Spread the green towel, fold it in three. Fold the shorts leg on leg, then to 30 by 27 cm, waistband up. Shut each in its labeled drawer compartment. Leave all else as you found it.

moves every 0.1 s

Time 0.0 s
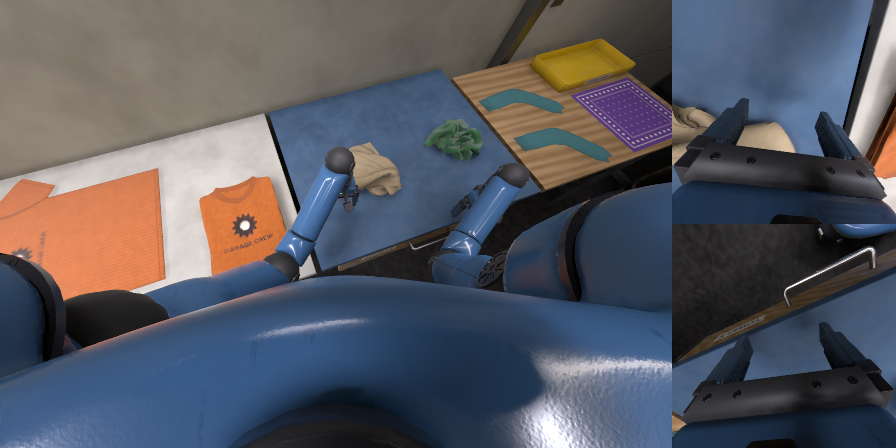C567 R620688342500600500401500489094e571643280 L501676344500600500401500489094e464640277 E494567

hold
R500498500 L500498500
R500492500e500492500 L500492500e500492500
R500484500e500484500 L500485500e500484500
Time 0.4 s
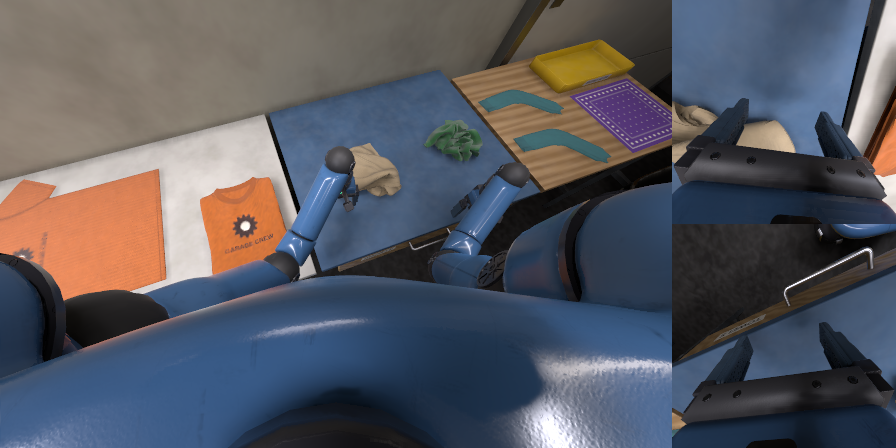C567 R620688342500600500401500489094e571645280 L501676344500600500401500489094e464641277 E494567

R500479500e500480500 L500479499e500480500
R500475499e500480501 L500475499e501480501
R500476500e500480500 L500476500e500480501
R500478500e500480500 L500478500e500480500
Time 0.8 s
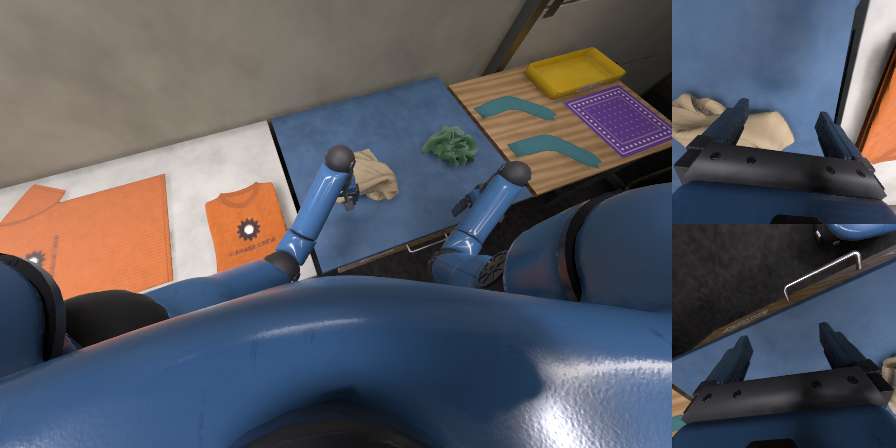C567 R620687342500600500401500489094e572644281 L501674344500600500401500489094e464641278 E494567

R500480500e500480500 L500480500e500480500
R500481500e500480500 L500481500e500480500
R500481500e500480500 L500481500e500480500
R500480500e500480500 L500480499e500480500
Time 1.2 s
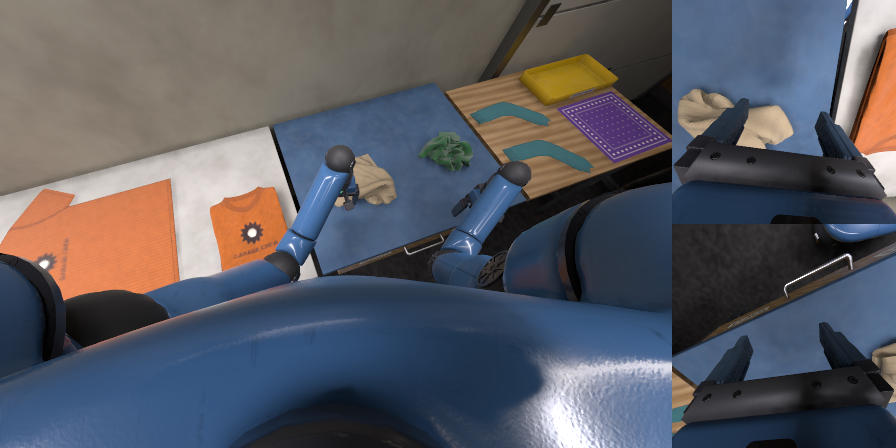C567 R620687342500600500401500489094e572644281 L501674344500600500401500489094e464641278 E494567

R500480500e500480500 L500480499e500480500
R500480499e500480500 L500480500e500480500
R500483499e499480499 L500484500e499481499
R499490500e499484499 L499490500e499485498
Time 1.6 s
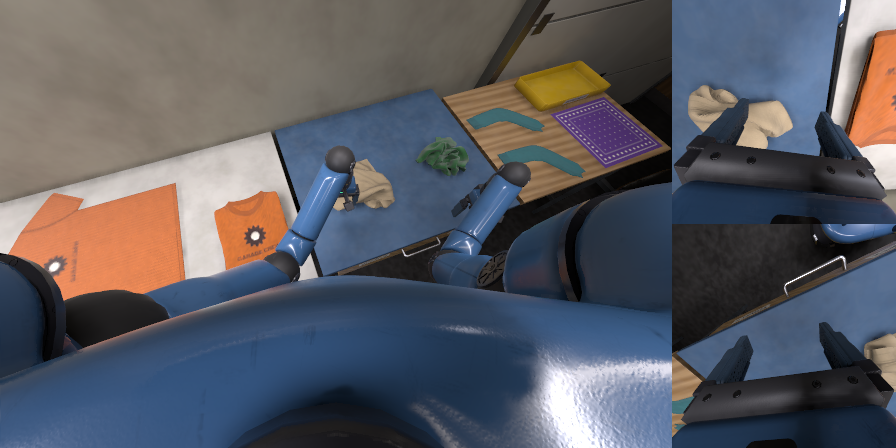C567 R620688342500600500401500489094e572644281 L501675344500600500401500489094e464641278 E494567

hold
hold
hold
hold
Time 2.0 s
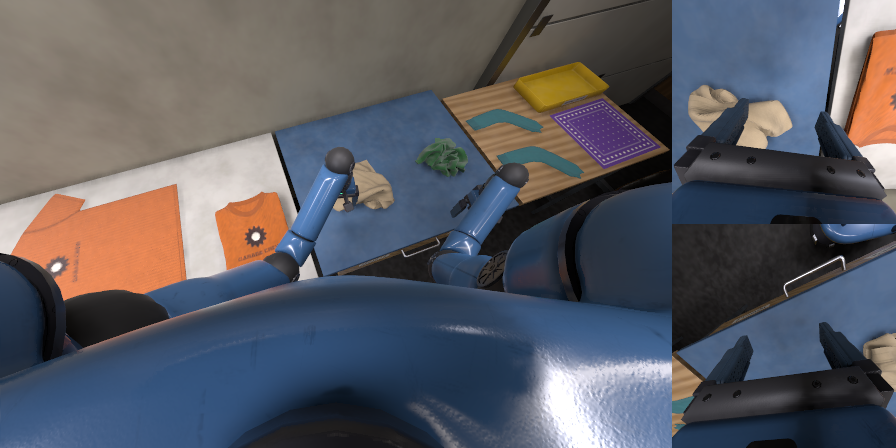C567 R620689342500600500401500489094e571643280 L501676344500600500401500489094e463640277 E494567

hold
hold
B500497501
B501492502
R501500500 B501487503
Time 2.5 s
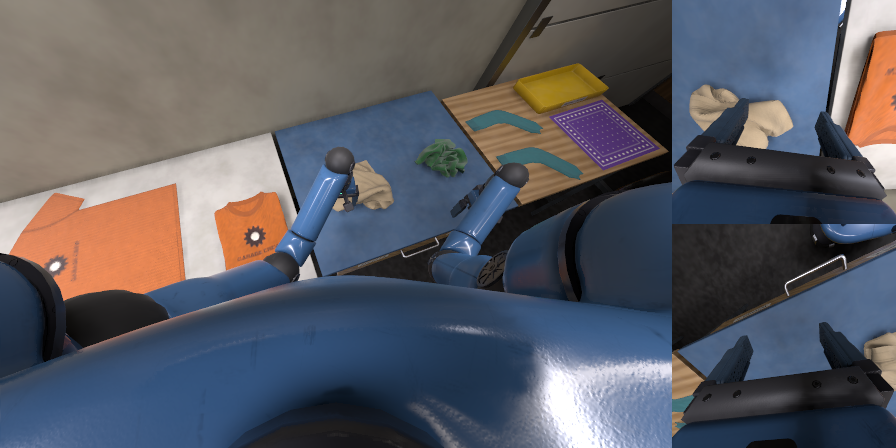C567 R621688343500600500401500489094e572643281 L501676344500600500401500489094e464640278 E494567

B502483503
B502479504
B503474505
B503470506
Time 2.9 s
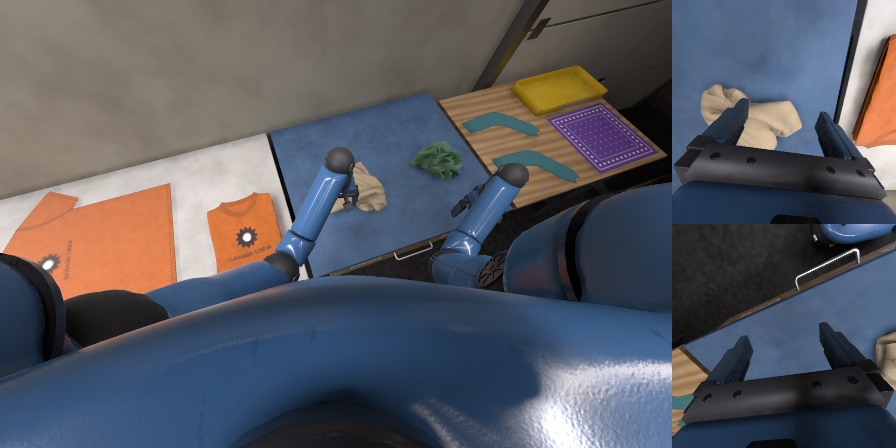C567 R620688342500600500401500489094e572643280 L501676344500600500401500489094e464640277 E494567

B503467507
B504464508
B504460508
B505457508
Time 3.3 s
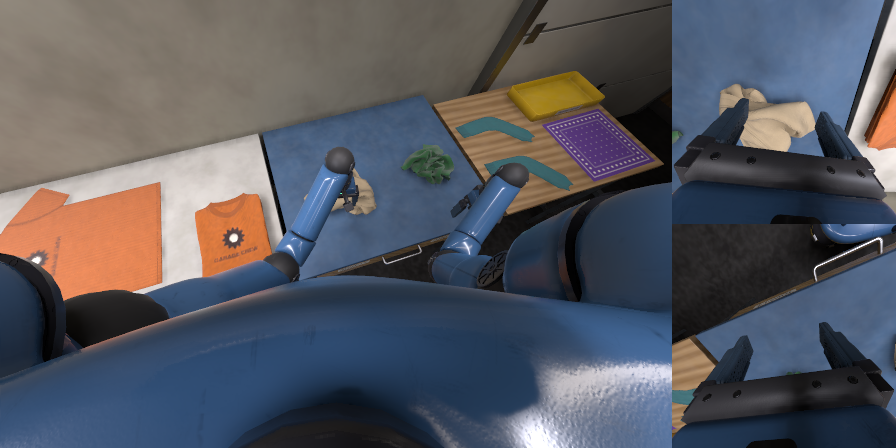C567 R620688342500600500401500489094e572643281 L501676344500600500401500489094e464640278 E494567

B505454509
B505451510
B505449511
B506447511
